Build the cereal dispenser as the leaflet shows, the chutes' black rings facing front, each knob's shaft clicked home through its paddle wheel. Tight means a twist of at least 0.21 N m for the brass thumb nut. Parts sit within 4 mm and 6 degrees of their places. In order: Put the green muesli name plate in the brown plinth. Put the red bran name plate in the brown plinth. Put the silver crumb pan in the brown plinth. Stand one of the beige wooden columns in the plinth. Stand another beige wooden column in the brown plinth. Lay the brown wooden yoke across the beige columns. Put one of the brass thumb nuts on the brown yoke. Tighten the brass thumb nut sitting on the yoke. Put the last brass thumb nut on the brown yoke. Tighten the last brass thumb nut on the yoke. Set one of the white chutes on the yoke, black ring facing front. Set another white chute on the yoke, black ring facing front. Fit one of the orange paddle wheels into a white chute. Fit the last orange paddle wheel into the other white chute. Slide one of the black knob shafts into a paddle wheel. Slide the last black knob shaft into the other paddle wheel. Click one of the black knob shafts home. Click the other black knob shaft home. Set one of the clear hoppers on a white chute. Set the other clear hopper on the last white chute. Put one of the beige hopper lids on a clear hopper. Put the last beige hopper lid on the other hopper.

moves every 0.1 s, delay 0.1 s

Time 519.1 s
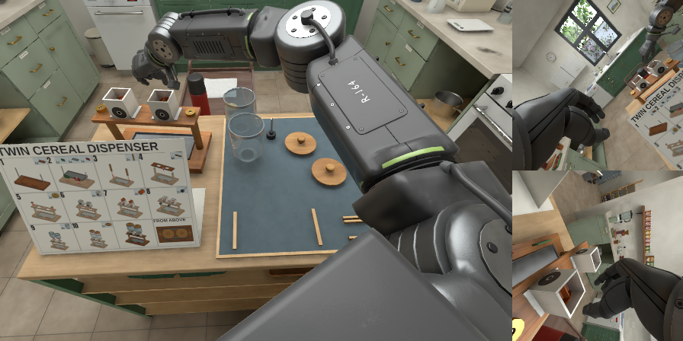C552 R432588394496583556400496499048t512504606i516578607m505551595r492534555l482532550e521539334 L361544295490593536500536407016t513475605i520447605m505446606r492466555l482467550e378538190 E467552

Ri503507498m501528504
Rt500496499m500513500
hold
R503499500t500506501i501498501m500498500
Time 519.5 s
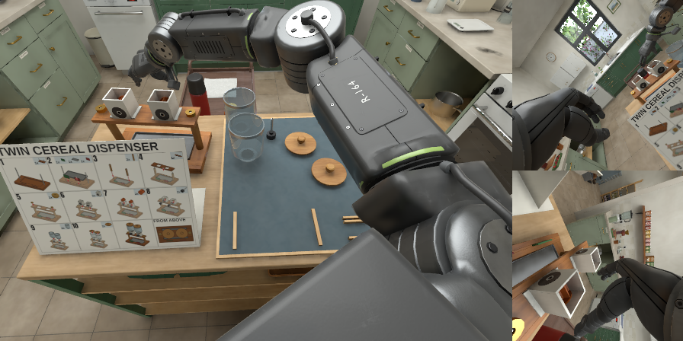C552 R432588394496583556400496499080t512490603i519589604m505589606r492534555l482532550e521539334 L361544295490593536500536407016t513475605i520447605m505446606r492466555l482467550e378538190 E467552

R512499507500504505500t500512501i500493501m500491499
R523499515500509511500t500512501i500488501m500489500e519496505
R532499521500514516500t500512500i500488500m500488500e527494506
R537500524499515518500t500512500i500490500m500488500e531498506
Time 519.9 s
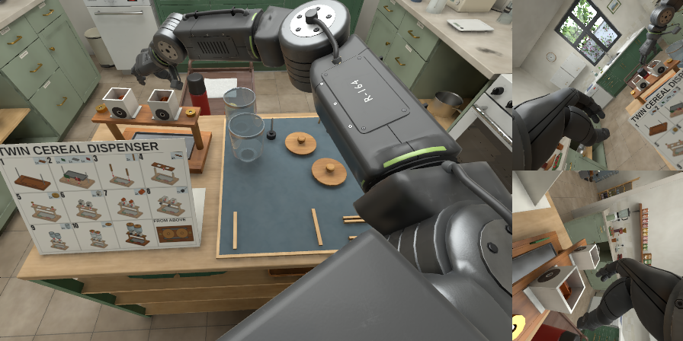C552 R436589397494582557401490505065t513502605i520579606m505580605r492534555l482532550e526538335 L361544295490593536500536407016t513475605i520447605m505446606r492466555l482467550e379538190 E467552

R538500524499515519500t500512500i500489500m500488500e535510507
R538501524499515520500t500513500i500489500m500488500
R539500524499516520500t500505500i500489500m500489500
R540500525500516520500t500503500i500495500m500495500
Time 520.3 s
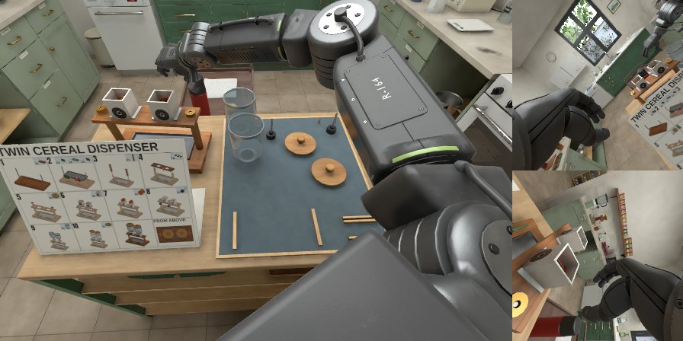C552 R447589405487581557407470521035t513517605i520565606m505564605r492534555l482532550e538543337 L360544295490593536500536407016t513475605i520447605m505446606r492466555l482467550e378538189 E467552

R544499527500516519500t500499500i500499500m500499500
R548499528500516519500t501512497i500494498m500495498r500500499l500501499
R553499529500516519500t500501500i500497500m500498500r500500501l500501500
R557499529501516519500t501509498i500495499m500495499r500500499
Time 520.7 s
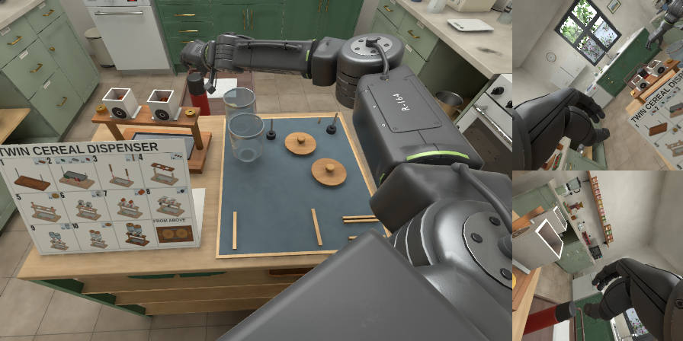C552 R460589413481578559420452537023t513523604i520558605m505558604r492534555l482533550e550555337 L360544295490593536500536407016t513475605i520447605m505446606r492466555l482467550e378538189 E467552

R560500530501517519500t502522492i499488497m500489496r500500498l500500498
R563500530501517519500t500497501i500501501m500501501r500500501l500499500
R566500530500516519500m500505502r500500501
R568500530500516518500i501507502
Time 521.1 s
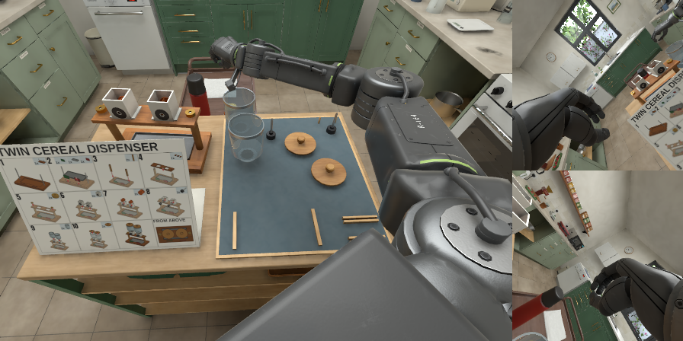C552 R478589423476573564440437549012t514530602i519554605m505554604r492534555l482533549e561566334 L360544295490593536500536407016t513475605i520447605m505446606r492466555l482467550e378538189 E467552

R568500529500515518500
R568500528500515517500
R569501526500515517500e514521488
R570501524500515517500e512520488
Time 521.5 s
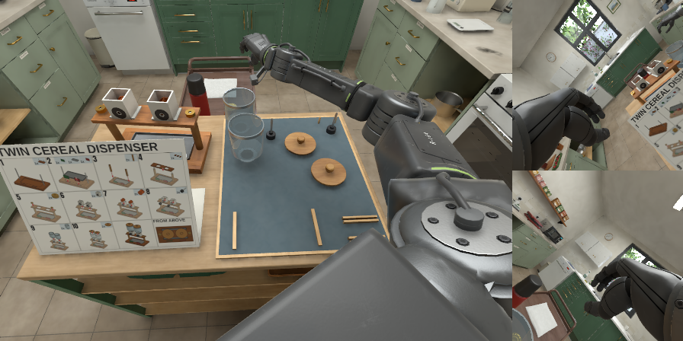C552 R499588433472568567462428558026t513520605i520558606m505558605r492534555l482532550e567573330 L360544295490593536500536407016t513475605i520447605m505446606r492466555l482467550e378538190 E467552

R570501520501515517500e510521488
R570500517501515518500
R568500513500516518500
R567501509500516519500
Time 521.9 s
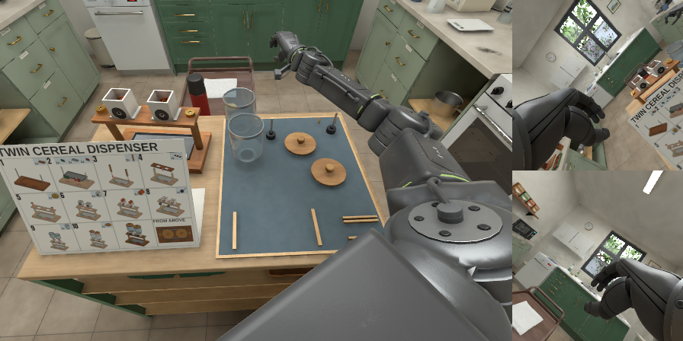C552 R521589439471563572487423562026t513520605i520558606m505558605r492534555l482532550e571579326 L360544295490593536500536407016t513475605i520447605m505446606r492466555l482467550e378538189 E467552

R563501504500517519500
R561501499500517519500
R558500493500517519500
R555500488500517519500
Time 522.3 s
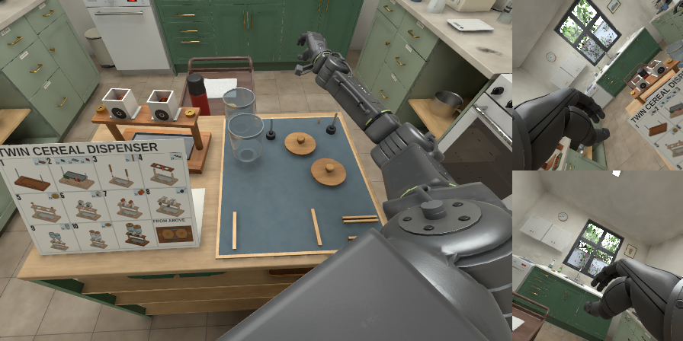C552 R542589441472557577514423562026t513520605i520558606m505558605r492534555l482532550e573587321 L360544295490593536500536407016t513475605i520447605m505446606r492466555l482467550e378538189 E467552

R551500484500517519500
R548501480500517519500
R544503477500516519500e507523478
R540505475500516519500
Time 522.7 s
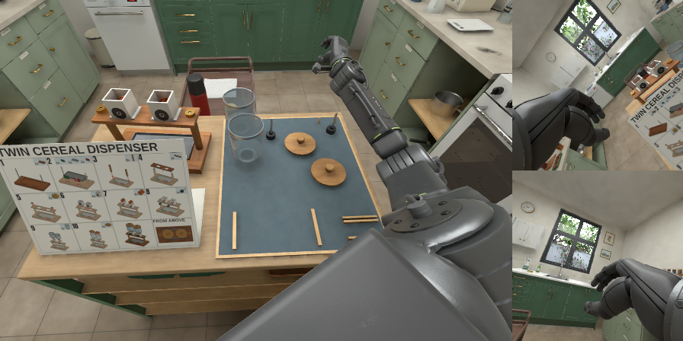C552 R558589437474551582541429557026t513520605i520558606m505558605r492534555l482532550e576594314 L360544295490593536500536407016t513475605i520447605m505446606r492466555l482467550e378538190 E467552

R535509474500516519500
R531513474500517519500
R526518474500517519500
R521522473500517519500
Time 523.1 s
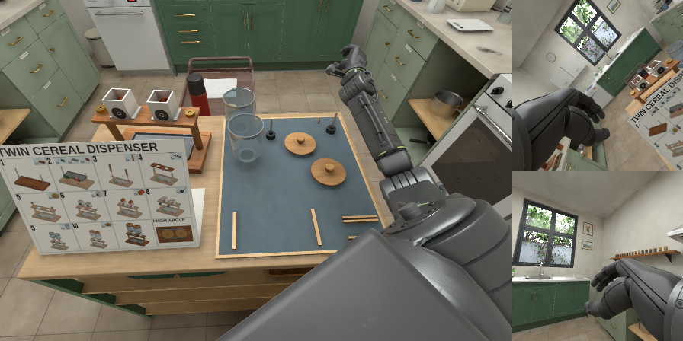C552 R569592429479547586564440548026t513520605i520558606m505558605r492534555l482532550e575602306 L360544295490593536500536407016t513475605i520447605m505446606r492466555l482467550e378538190 E467552

R516527473499516519500e476529480
R511531473499516519500e472528481
R506536473500516519500e467527481
R502539473500517520500e461526482
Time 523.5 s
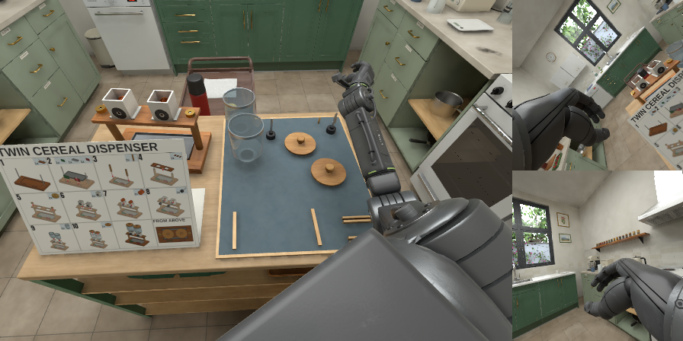C552 R576601421485543589582455535026t513520605i520558606m505558605r492534555l482532550e568612300 L360544296490593536500536407016t513475605i520447605m505446606r492466555l482467550e378538190 E467552

R497543474500517520500e458524482
R494545474499516519500e456521483
R491547474499516519500e456518483
R491548474500516519500e459515484
